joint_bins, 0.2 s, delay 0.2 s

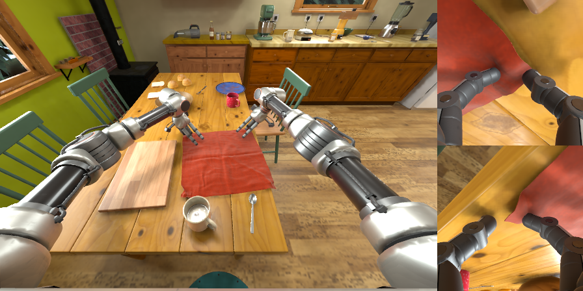R joints 76 8 -62 30 77 -72 -124, 826 -179 780, 22 35 -91, -78 63 6, 26, tips 0 -24 145, 23 103 129, 0 21 146, -23 103 129. L joints 73 19 -72 64 71 -83 -87, 756 178 780, 12 -13 -98, 62 78 -3, 22, tips 0 22 145, 23 -101 131, 0 -18 147, -23 -103 129. Torso joints 583. Base. Head 0 45. Camera 130 0 1315, 71 0 -71, 0 -100 0

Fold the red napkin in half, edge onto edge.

126 131 128 138 126 127 134 25 128 129 128 128 128 128 128 126 128 128 128 128 128 128 128 130 128 128 130 13 128 125 128 128 128 128 128 130 128 128 128 128 128 128 128 128 128 128
